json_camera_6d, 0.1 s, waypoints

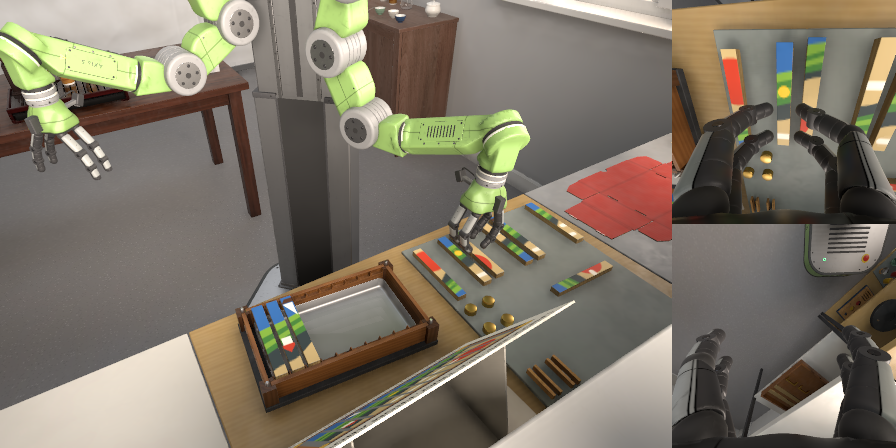R -581 -128 989, 3 79 61, 96 14 -24, 126, tips 18 -74 147, 18 74 147, -18 74 147, -18 -74 147. L 300 36 988, -6 81 58, 90 -21 39, 24, tips 19 20 147, 18 -20 147, -18 -20 147, -18 21 147. Base. Camera 721, -3 -79 -61
{"right": {"position": [-0.581, -0.128, 0.989], "rotation": [0.277, -0.597, 0.753, 0.960, 0.144, -0.239], "gripper": 0.126, "thumb": [0.018, -0.074, 0.147], "index": [0.018, 0.074, 0.147], "middle": [-0.018, 0.074, 0.147], "ring": [-0.018, -0.074, 0.147]}, "left": {"position": [0.300, 0.036, 0.988], "rotation": [-0.436, -0.542, 0.718, 0.898, -0.206, 0.389], "gripper": 0.024, "thumb": [0.019, 0.020, 0.147], "index": [0.018, -0.020, 0.147], "middle": [-0.018, -0.020, 0.147], "ring": [-0.018, 0.021, 0.147]}, "base": [0.000, 0.000, 0.000]}

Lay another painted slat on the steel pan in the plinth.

{"right": {"position": [-0.582, -0.128, 0.989], "rotation": [0.277, -0.597, 0.753, 0.960, 0.145, -0.239], "gripper": 0.126, "thumb": [0.018, -0.074, 0.147], "index": [0.018, 0.074, 0.147], "middle": [-0.018, 0.074, 0.147], "ring": [-0.018, -0.074, 0.147]}, "left": {"position": [0.350, 0.016, 1.011], "rotation": [-0.427, -0.549, 0.718, 0.899, -0.169, 0.405], "gripper": 0.024, "thumb": [0.019, 0.020, 0.146], "index": [0.018, -0.020, 0.146], "middle": [-0.018, -0.020, 0.147], "ring": [-0.018, 0.020, 0.147]}, "base": [0.000, 0.001, 0.000]}
